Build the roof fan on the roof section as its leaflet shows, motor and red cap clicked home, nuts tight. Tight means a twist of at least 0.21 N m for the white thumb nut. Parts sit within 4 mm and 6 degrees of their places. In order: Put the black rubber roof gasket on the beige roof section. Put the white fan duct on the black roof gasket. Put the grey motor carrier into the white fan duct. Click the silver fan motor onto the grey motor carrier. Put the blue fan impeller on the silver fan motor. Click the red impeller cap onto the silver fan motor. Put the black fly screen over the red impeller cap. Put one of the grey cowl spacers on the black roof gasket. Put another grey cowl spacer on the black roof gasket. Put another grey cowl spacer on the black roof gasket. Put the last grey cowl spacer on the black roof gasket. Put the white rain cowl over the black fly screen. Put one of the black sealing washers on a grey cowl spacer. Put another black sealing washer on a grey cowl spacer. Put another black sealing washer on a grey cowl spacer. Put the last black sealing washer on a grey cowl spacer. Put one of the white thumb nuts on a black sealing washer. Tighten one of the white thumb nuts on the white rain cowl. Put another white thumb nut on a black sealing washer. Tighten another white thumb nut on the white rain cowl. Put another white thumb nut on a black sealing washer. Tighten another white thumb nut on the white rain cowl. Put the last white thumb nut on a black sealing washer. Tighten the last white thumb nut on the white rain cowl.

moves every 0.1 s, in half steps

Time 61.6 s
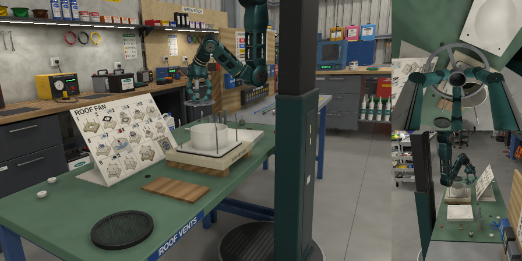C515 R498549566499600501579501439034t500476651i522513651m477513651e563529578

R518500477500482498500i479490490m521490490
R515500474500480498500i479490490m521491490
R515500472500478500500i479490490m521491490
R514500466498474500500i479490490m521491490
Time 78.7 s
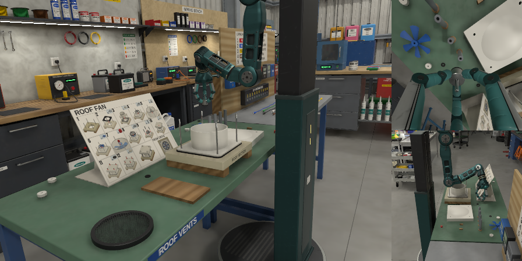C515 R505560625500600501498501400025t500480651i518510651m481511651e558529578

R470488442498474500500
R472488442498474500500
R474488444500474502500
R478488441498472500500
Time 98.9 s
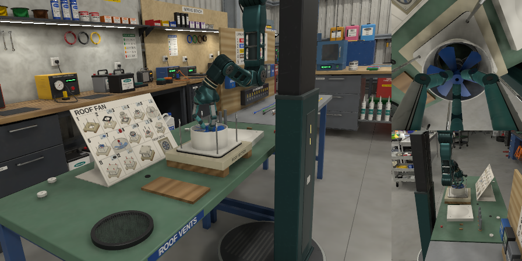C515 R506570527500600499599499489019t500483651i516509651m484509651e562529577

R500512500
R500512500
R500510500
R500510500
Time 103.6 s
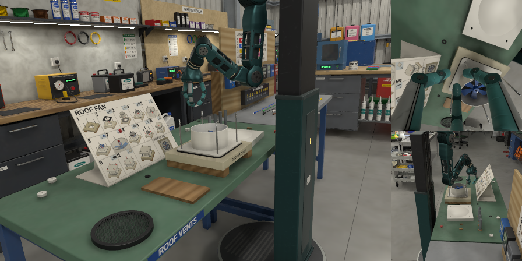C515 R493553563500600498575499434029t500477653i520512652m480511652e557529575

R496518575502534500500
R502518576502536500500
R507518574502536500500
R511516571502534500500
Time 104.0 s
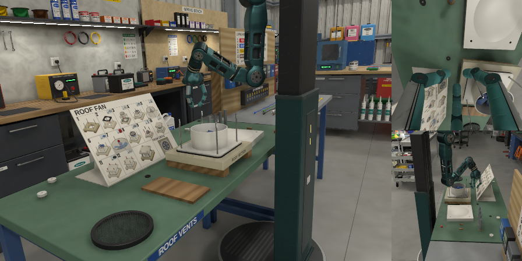C515 R493557582500600499552499414030t500477653i520512652m480511652e560529577

R516516570502534500500
R518518568502534500500
R522518569502536500500
R528518570502536500500
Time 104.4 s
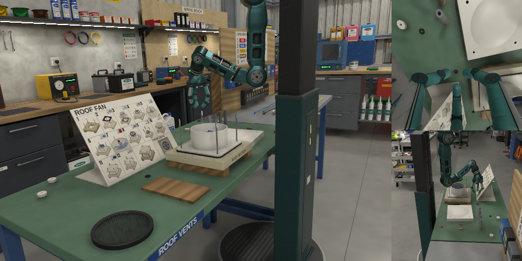C515 R497560595500600499530499405030t500477653i520512652m480511652e563529577

R531518565502536500500
R534518559502534498500
R536516557502534498500
R541516556500534500500
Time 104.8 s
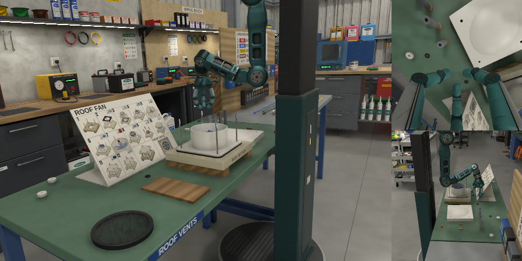C515 R505565611500600499500499400030t500477653i520512652m480511652e565529576

R545518555500536500500
R548518551502536498500
R550518548502534498500
R551516544502534500500
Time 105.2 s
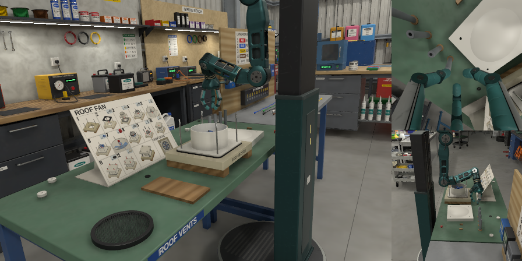C515 R516569622499600499474499404030t500477653i520512652m480511652e567529574

R554516540502536500500
R558518537500536498500
R561518534500536498500
R559518531502534498500
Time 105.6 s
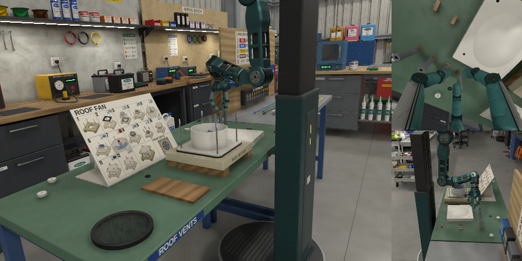C515 R529573630499600499448499414030t500477653i520512652m480511652e567528571

R558518527502534498500
R561516521500534498500
R564516518500536498500
R567518514500536498500
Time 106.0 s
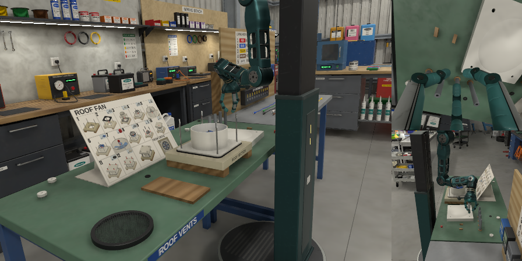C515 R543577634499600499427499431030t500477653i520512652m480511652e567528569

R565518510502534498500
R562518507502534498500
R560516503500534498500
R563516499500536498500
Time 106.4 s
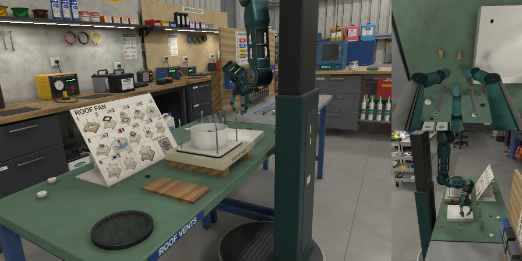C515 R555580636499600500414499450030t500477653i520512652m480511652e566528566

R564518495500536498500
R563518491500536500500
R561518487500534500500
R560518485500534498500
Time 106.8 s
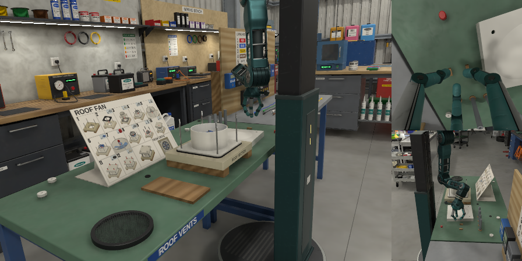C515 R569584634499600500403499475030t500477653i520512652m480511652e563528564

R558516482500534498500
R557518476500536498500
R556518474498536498500
R552516471498534498500
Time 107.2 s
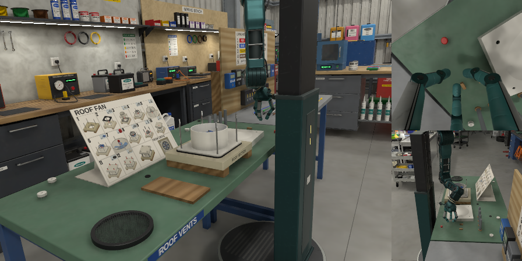C515 R583588628499600500400499505030t500477653i520512652m480511652e560528563

R548516470500534498500
R547518466500534498500
R543516465500534498500
R539514466500532498500
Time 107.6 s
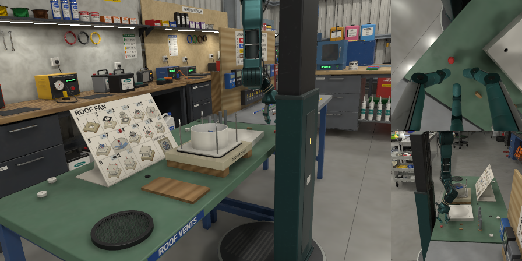C515 R593592621500600501405499531030t500477653i520512652m480511652e557528563

R529512473498524500500
R520510481498516500500
R510504492
hold
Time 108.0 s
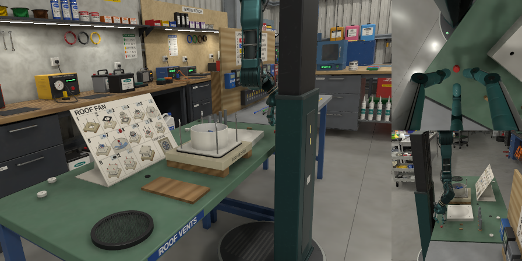C515 R597594617500600500408500540030t500477653i520512652m480511652e556528564

R500500500
hold
R500502500
R502512500
R502526502
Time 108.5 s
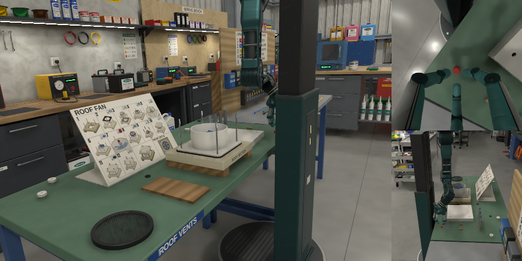C515 R597596617500600500408500540030t500477653i520512652m480511652e556528564

R502532502
R500534500
R500530498
R500524500
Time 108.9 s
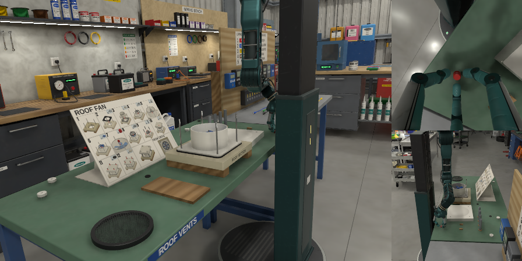C515 R597603617500600500408500540030t500477653i520512652m480511652e556528565

R500512500
hold
R500500500
Rt500506500i495497500m504498500
Rt500511500i491495500m509495500
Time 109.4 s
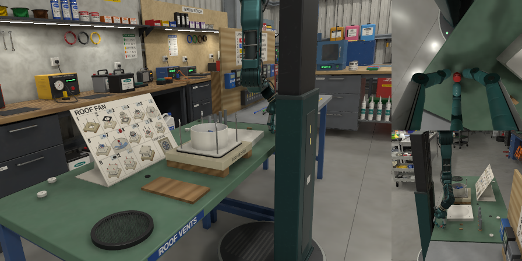C515 R597604617500600500408500540028t500478653i519511653m481511652e557528566

Rt500506498i493496497m507496498
Rt500502500i499499500m501500500
Rt500502499i498499499m502499499
Rt500512496i487492494m513493494
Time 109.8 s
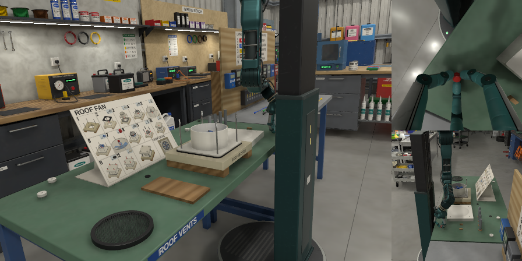C515 R597604617500600500408500540015t500485652i514508652m486508652e557528566

Rt500520490i476486485m523487485
Rt500523487i473484480m527484480
Rm526485481
Rt500521487i474485481
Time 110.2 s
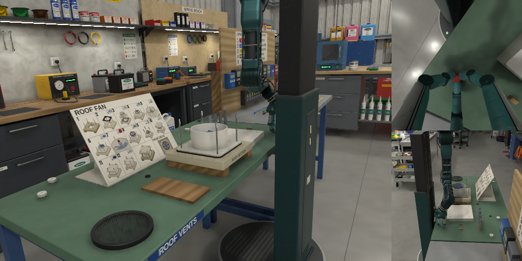C515 R597604617500600500408500540010t500487652i512507651m488507651e557528566

hold
Rm525486482
hold
R500488500
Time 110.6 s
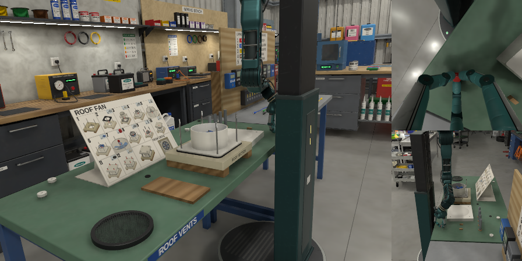C515 R597604617500600500408500540010t500488652i512507651m488507651e557528566

R498470500
R495460503500498498500
R490464508500494500500
R483472513500488500500
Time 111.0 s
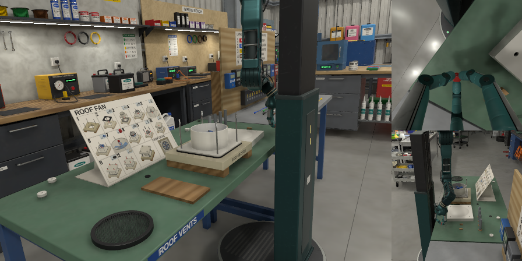C515 R596596619500600500407500537010t500488652i512507651m488507651e556528564

R476478522500478500500
R468480529500470500500
R464482532500466500500
R457484533500464500500
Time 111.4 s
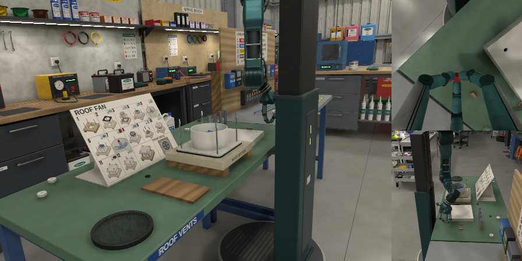C515 R588591625501600500401501515010t500488652i512507651m488507651e558528563

R451482532500464502500
R450482529500464502500
R450484527502464502500
R449484523502464502500
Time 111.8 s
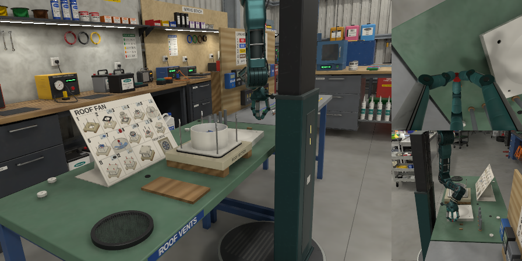C515 R577588631501600500401501487010t500488652i512507651m488507651e561528563

R445482520500464500500
R444482516500464500500
R445484514500464502500
R443484510500466502500
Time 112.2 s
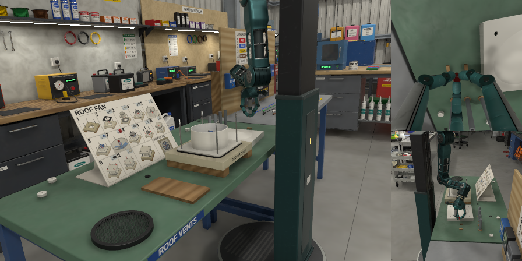C515 R565584635501600500408501460010t500488652i512507651m488507651e564528564

R441482510500466502500
R442484506500464502500
R439484501500464502500
R440482497500464502500
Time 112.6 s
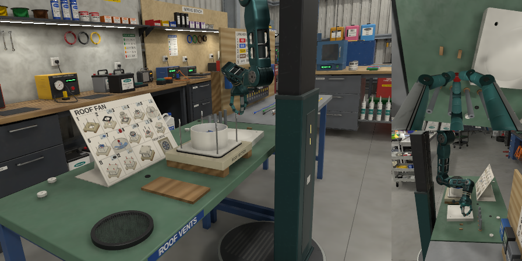C515 R553580636501600500420501440010t500488652i512507651m488507651e566528565

R440482495500464502500
R441484491500464502500
R439484487500464500500
R440484485500464500500
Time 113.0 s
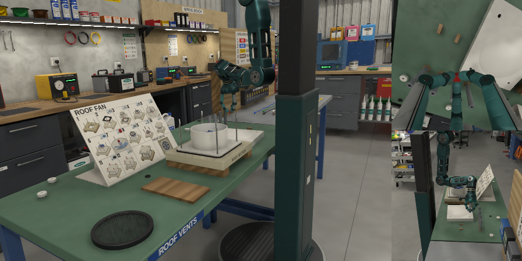C515 R540577634501600500440501420010t500488652i512507651m488507651e568528567

R442482481500464502500
R443482477500464502500
R444484475500466502500
R444484471500466502500
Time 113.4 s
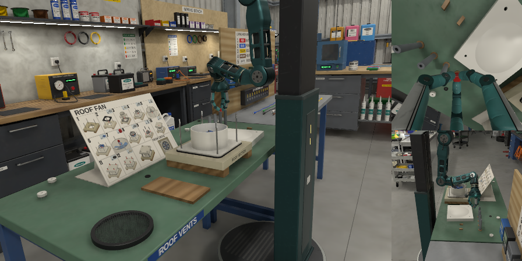C515 R526572628501600501467501406010t500488652i512507651m488507651e569528570

R445482468500464502500
R448482464500464502500
R450484460498464502500
R453484459498464500500
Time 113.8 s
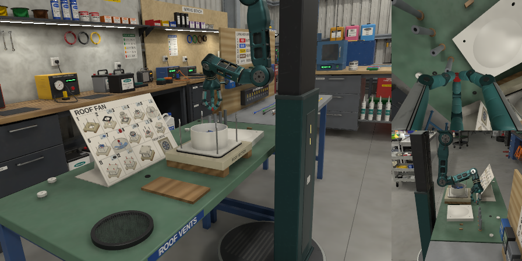C515 R514569620500600501494501400010t500488652i512507651m488507651e569528572

R453482457500464500500
R454482451500464502500
R458484450498464502500
R461484448498464502500
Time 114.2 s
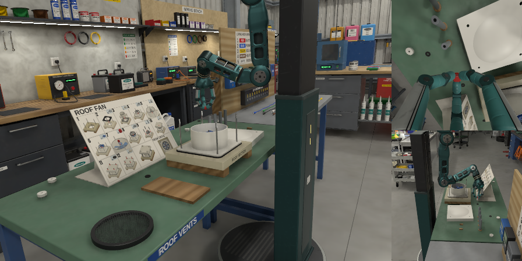C515 R504565609500600501522501402010t500488652i512507651m488507651e569528574

R463484446498464500500
R468482443498464500500
R470482440500464502500
R473482438500464502500
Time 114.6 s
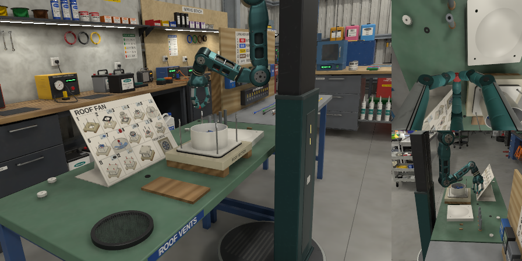C515 R497561596500600501548501412010t500488652i512507651m488507651e567529576

R477484437498466500500
R479484435498466500500
R484484434498464500500
R488482433498464500500
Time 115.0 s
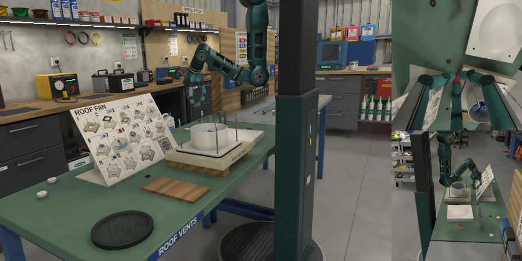C515 R493557582500600501570501428010t500488652i512507651m488507651e564529577

R490482433498464500500
R494482432498464500500
R499484431498464500500
R503484429498464502500
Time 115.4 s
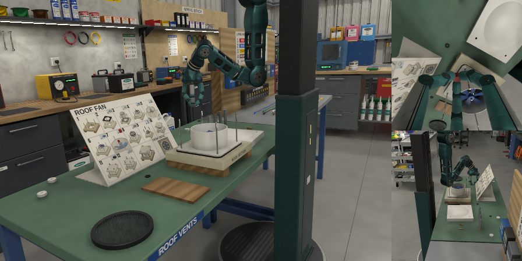C515 R492554569500600501585500447010t500488652i512507651m488507651e562529577

R507482430498464500500
R510486435498468500500
R510492443500470500500
R511498449500472500500
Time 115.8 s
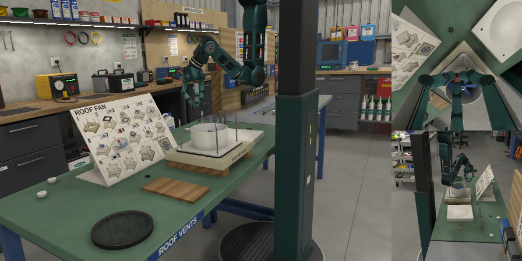C515 R494551553499600501596501473010t500488652i512507651m488507651e560529576

R515506450498474500500
R518514448498474500500
R520520447498472500500
R524520449498472500500
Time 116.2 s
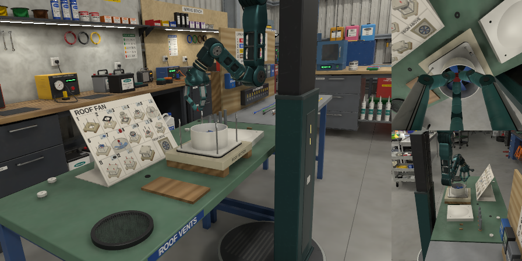C515 R498554541499600500600501493010t500488652i512507651m488507651e560529576

R522520455498474500500
R524524456498476500500
R529528452500472500500
R526530456500474500500
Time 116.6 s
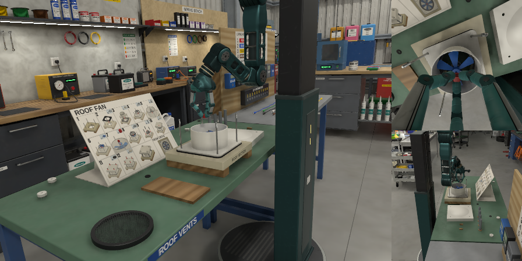C515 R504560531499600501599501514010t500488652i512507651m488507651e562529578

R518530469498482500500
R511532482498490500500
R505536493
R502530498
